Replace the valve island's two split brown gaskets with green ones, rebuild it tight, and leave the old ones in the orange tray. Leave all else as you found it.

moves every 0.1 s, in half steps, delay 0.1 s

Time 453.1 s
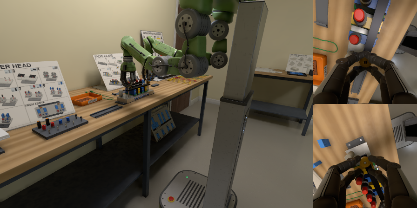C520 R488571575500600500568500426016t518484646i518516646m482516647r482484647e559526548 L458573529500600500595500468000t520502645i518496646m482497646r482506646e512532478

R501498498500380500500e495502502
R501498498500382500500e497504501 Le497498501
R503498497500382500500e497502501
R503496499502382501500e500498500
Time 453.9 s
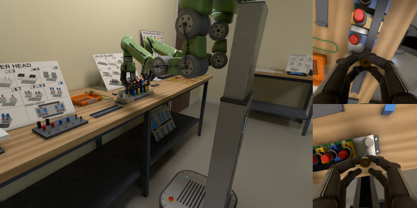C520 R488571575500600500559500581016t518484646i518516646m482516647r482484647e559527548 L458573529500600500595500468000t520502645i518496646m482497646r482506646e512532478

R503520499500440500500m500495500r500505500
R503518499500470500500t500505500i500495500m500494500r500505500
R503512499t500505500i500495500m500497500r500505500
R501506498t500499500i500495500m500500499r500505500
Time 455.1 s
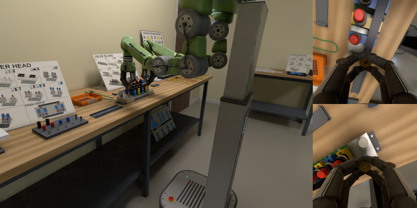C520 R488576575500600500592500540000t519495644i518504644m482506645r482495645e558531548 L458573529500600500595500468000t520502645i518496646m482497646r482506646e512532478

R501498498500616500500
R501498498500616500500e492508503
R501498498500616500500e495498502
R501498498500616500500e499496502
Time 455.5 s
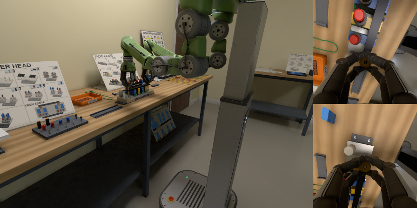C520 R488576575500600500590500456000t519495644i518504644m482506645r482495645e558535549 L458573529500600500595500468000t520502645i518496646m482497646r482506646e512532478

R501498498500616500500
R501498498500616500500e493504501
R501498498500616500500e497498501
R501498498500616500500e497496501
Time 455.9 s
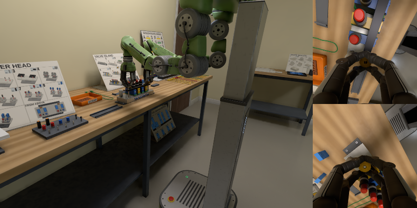C520 R488576575500600500536500407000t519495644i518504644m482506645r482495645e557536549 L458573529500600500595500468000t520502645i518496646m482497646r482506646e512532478

R501498498500616500500e496500500
R501498498500616500500e496500500
R501498498500616500500e496500500
R501498498500616500500e496500500
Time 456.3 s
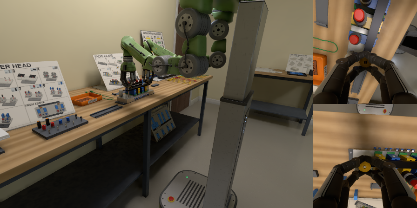C520 R488576575500600500443500418000t519495644i518504644m482505645r482495645e557536549 L458573529500600500595500468000t520502645i518496646m482497646r482506646e512532478

R501498498500616500500e497500501
R501498498499616502500e497498501
R503498499499616502500e499500502
R503498499500616500500e497500501
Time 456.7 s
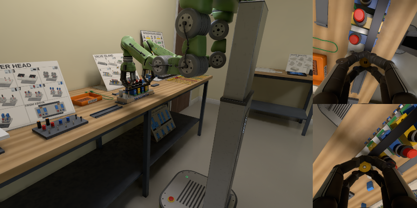C520 R488576575500600500401500490000t519495644i518504644m482505645r482495645e557536549 L458573529500600500595500468000t520502645i518496646m482497646r482506646e512532478

R501498498500616500500e496500500
R501498498500616500500
R502498496500612500500
R502498496500594500500
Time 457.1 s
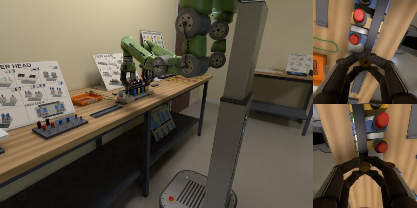C520 R488576575500600500427500569000t519495644i518504644m482505645r482495645e557537549 L458573529500600500595500468000t520502645i518496646m482497646r482506646e512532478

R502498496499570502500
R502498496499540502500e497504501
R502498496500514500500
hold
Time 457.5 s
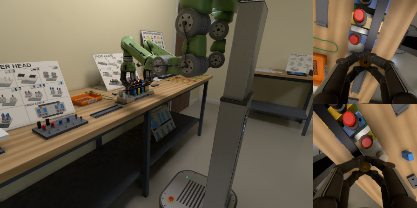C520 R488576575500600500463500593000t519495644i518504644m482505645r482495645e557539549 L458573529500600500595500468000t520502645i518496646m482497646r482506646e512532478

hold
R502496496i500490495m500487494 L502504496500476500500
Rt499502499i500495497m500492496r500507496 L502510496500454500500
Rt499495501i500504500m500503500r500497500 L501512498500452500500
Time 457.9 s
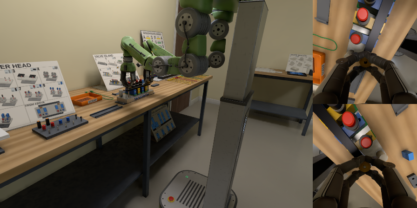C520 R488576575500600500463500593000t519495644i518504645m482505645r482495645e556539549 L459574529500600500598500480000t520502645i518496646m482497646r482506646e512533478

Rt499490503i500511502m500510502r500490502 L501508498500466500500
R501494498t499490502i500512502m500510501r500490502 L502504496500504500500
R501492498500496500500t500492502i500511502m500510502r500490502 L502504496500546500500
R501488498500480500500t500497501i500505501m500506501r500495501 L502504496500582500500
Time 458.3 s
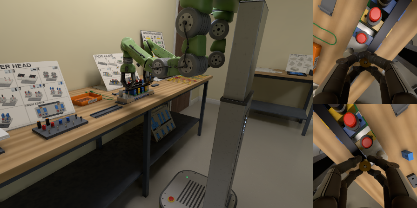C520 R488575575500600500463500593014t518485646i518515646m482514646r482486646e556539549 L458575529500600500599500490000t520503645i518496646m482498646r482506646e512535478

R501482498500458500500t500499500i500501500m500501500r500499500 L502504496500606500500
R501478498500426500500t500501500i500499500 L502504496500616500500
R501480498500396500500m500498500 L502504496500620500500
R503488499502384501500t500501500i500499500 L500504496500620500500
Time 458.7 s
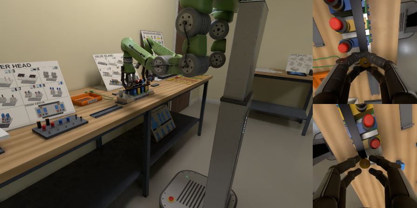C520 R488572575500600500429500570018t518484647i518517647m482517647r482483647e557535549 L459575530500600500565500424000t520502645i518496646m482498646r482506646e512532478

R501496498502382501500m500499500 L500504496499618502500
R501498498500382500500 L500504494499618502500
R501498498501380498500e500488500 L500504496500618500500e500492500
R501498498500382500500e497500501 L498504495498618499500e497502501
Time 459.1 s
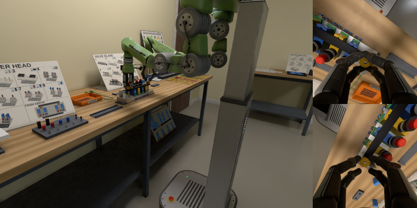C520 R488571575500600500401500489016t518484647i518516647m482516647r482483647e558530549 L459575530500600500484500401000t520501644i518495647m482498646r482506646e513529477

R499498497500382500500 L498504495500618500500
R499500497500382500500 L498504495500620500500e498500499
R499500497502382501500e501488498 L498504495499618502500e497506501
R501498498502382501500 L498504495499618502500
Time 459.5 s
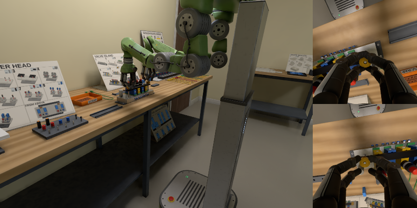C520 R488571575500600500445500416016t518484647i518516647m482516647r482483647e558528549 L459575530501600500414501448000t520501644i518495647m482498646r482506646e513528477

R501498498500382500500e500492500 L497504497499618502500e497498501
R500498500500382500500e497496501 L497504497500618500500e497504501
R500500500500382500500e497498501 L497504497500618500500e497506501
R499500497502382501500e498500499 L497504497499618502500e499500502
